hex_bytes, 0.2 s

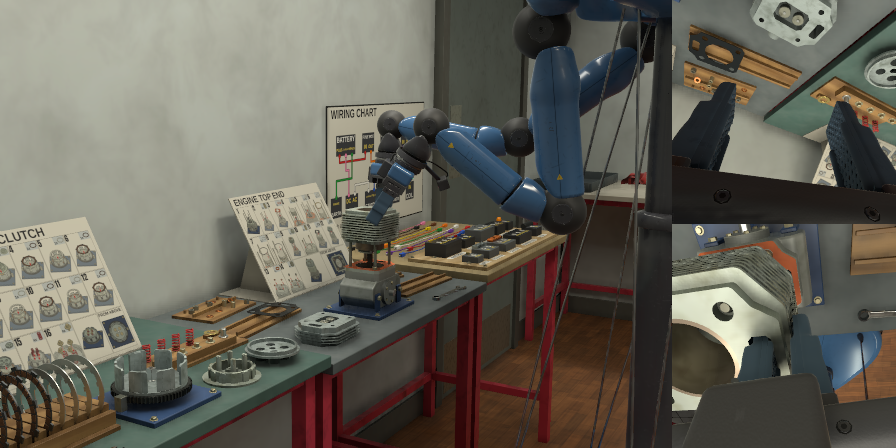R 120 332 2160, -10 99 -9, 51 13 85, 15. L 88 284 1822, -50 86 14, -19 5 -98, 68. Base. Camera 1349, 0 17 99, 100 0 0

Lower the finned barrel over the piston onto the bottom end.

8147F779481B7F480EE95800800800800800800466800800800
